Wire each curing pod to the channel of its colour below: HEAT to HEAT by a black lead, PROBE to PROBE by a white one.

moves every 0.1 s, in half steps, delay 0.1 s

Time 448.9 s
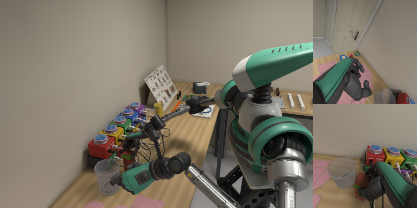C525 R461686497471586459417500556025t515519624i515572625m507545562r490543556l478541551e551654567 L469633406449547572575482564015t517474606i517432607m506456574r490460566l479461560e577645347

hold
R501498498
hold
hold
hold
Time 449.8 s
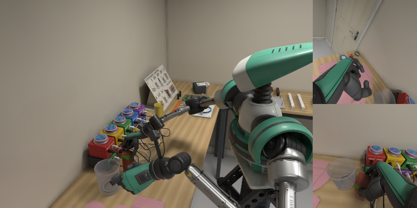C525 R459686498471586459417500556025t514519624i515572625m507545562r490543556l478541551e551654567 L469634406449547572575482564015t517474606i517432607m506456574r490460566l479461560e577645347

R465500516
R463500515
R464500513
R468502515
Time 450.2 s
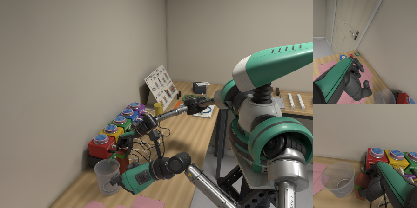C525 R451686500472586459417500556025t514519624i515572625m507545562r490543556l478541551e549653564 L469634407449547572575482564015t517474606i517432607m506456574r490460566l479461560e577645347

R471504512
R477504511
R483504507
R488506505e493494496
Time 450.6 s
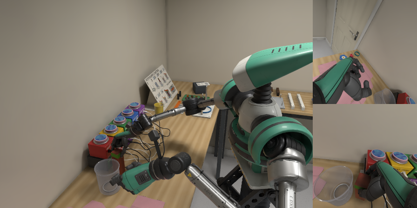C525 R445688503471586458417500556025t514519624i515572625m507545562r490543556l478541551e546653562 L469634406449547572575482564015t517474606i517432607m506456574r490460566l479461560e577645347

R494506504
R496504503
R499504502
R500502500
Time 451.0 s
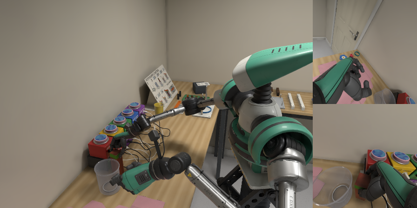C525 R443689503471586458417499556025t514519624i515572625m507545562r490543556l478541551e546652561 L469634406449547572575482564015t517474606i517432607m506456574r490460566l479461560e577645347

R502504501501500498500
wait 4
R500498500
hold
hold
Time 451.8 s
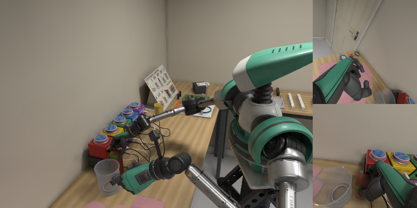C525 R443689504472587459417500556025t514519624i515572625m507545562r490543556l478541551e546652561 L469634407449547572575482564015t517474606i517432607m506456574r490460566l479461560e577645347

hold
Rt504524494
hold
hold
hold
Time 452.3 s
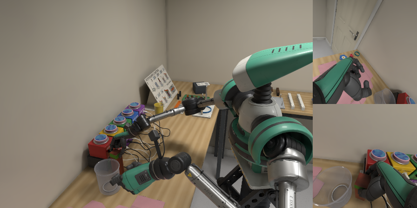C525 R443689504472587459417500556025t514519624i515572625m507545562r490543556l478541551e546652561 L469634406449547572575482564015t517474606i517432607m506456574r490460566l479461560e577645347

Rt501518496i502483496
Rt500505499i501495499
Rt500499500i500501500
Rt500499500i500501500
Rt500499500i500502500
Rt500498500i500502500
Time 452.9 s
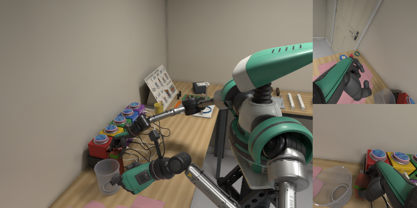C525 R443689504472587459417500556028t514516624i515574625m507545562r490543556l478541551e546652561 L469633406449547572575482564015t517474606i517432607m506456574r490460566l479461560e577645347

Rt500495500i500506500m500499502r500499502l500499502
Rt501489500i500511500m500499507r500498504l500499503
Rt501492500m500498507r500497505
Rm500499507r500499506l501499505
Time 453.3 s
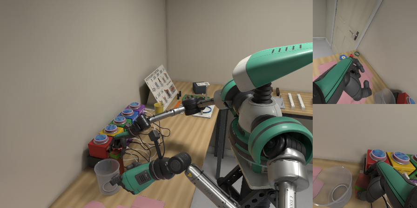C525 R443689504472587459417500556039t515509624i515582625m507544567r490542559l478540553e546652561 L469634406449547572575482564015t517474606i517432607m506456574r490460566l479461560e577645347

Rt500499500m500500505r500500504
Rt500501500m500500504r500501503l500500503
Rr500500502l500500502
Rr500500502
R500498500
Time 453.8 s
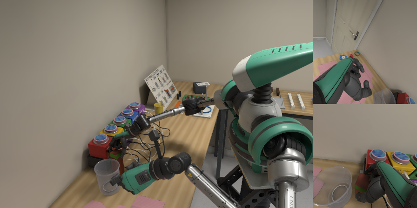C525 R443689504472587459417500556042t515507624i515585625m507543574r490541564l478540558e546652561 L469633406449547572575482564015t517474606i517432607m506456574r490460566l479461560e577645347

R500488500r500499501l501500501
R503472499
R508450502
R513430505499500502500
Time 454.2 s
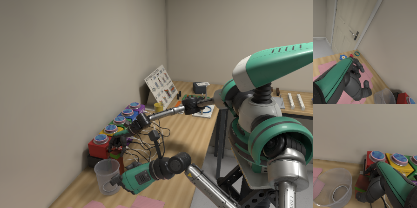C525 R444685504472587459417500556042t515508624i515585625m507543574r490540566l479539559e545651562 L469634406449547572575482564015t517474606i517432607m506456574r490460566l479461560e577645347

R528418512494502504500
R544420520487504504500
R559432534481504506500e547480562
R569444546478504507500e567476575
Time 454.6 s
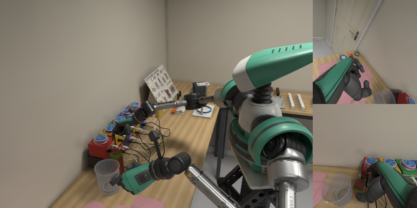C525 R450668507468583454419501558042t515508624i515585625m507543574r490540566l479539559e548648568 L469634406449547572575482564015t517474606i517432607m506456574r490460566l479461560e577645347

R576454554478504509500
R576460557476504508500t500497500i501504500
R576464559477504506500t500491500i501509500
R576462557478504507500t500487500i500513500
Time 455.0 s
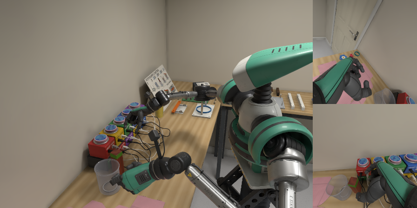C525 R466658518462572442421506561044t515506624i515588625m507543574r490540566l479539559e565642584 L469633407449547572575482564015t517474606i517432607m506456574r490460566l479461560e577645347

R576462557478504509500
R576462557478504509500
R576462554478504507500
R573464551478504507500e616366492
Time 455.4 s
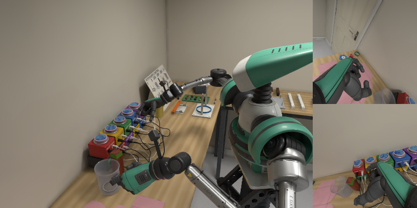C525 R482650530455560434423511562062t515494624i515599625m507543574r490540566l479539559e589623595 L469633407449547572575482564015t517474606i517432607m506456574r490460566l479461560e577645347

R565470544481502506500
R552474540484502505500
R538482531487502503500
R526488520492502503500
